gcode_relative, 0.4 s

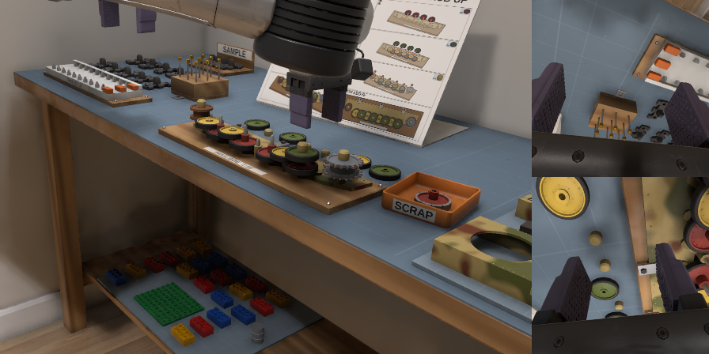R 472 -410 78, 0 0 -100, -98 20 0, 61. L 448 18 180, 0 0 -100, 0 100 0, 94. Base. Camera -296 -889 323, 74 56 -37, 61 -79 4

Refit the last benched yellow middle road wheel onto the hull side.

T1 G91 G1 X30.1 Y-51.7 Z-33.6
